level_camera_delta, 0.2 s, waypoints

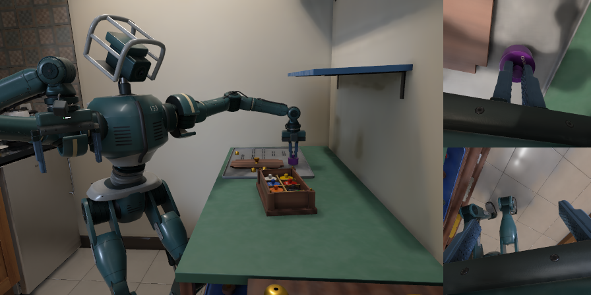R -361 173 691, 0 100 0, -80 0 -60, 110. L 336 380 1456, 0 100 0, 99 0 -12, 14. Base. Camera 443, -1 22 98, 100 5 0

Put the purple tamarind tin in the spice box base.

R500500500 L490481469500499500496
